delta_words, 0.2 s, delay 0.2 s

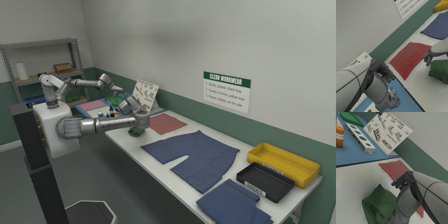R -322 774 1636, 0 100 0, 52 0 85, 104, tips 9 -10 133, 25 111 135, 6 113 135, -12 113 132. L -450 619 1815, 0 100 0, -92 0 -40, 48, tips 13 -19 134, 25 -83 136, 7 -83 136, -11 -83 131. Base. Camera 851, -2 38 92, 100 6 0

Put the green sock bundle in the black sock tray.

R down 7 away 2 tipaway 0t500500500i500502500m500500500r500500500 L right 0 open 1t500500500i500500500m500500500r500500500 B500500500
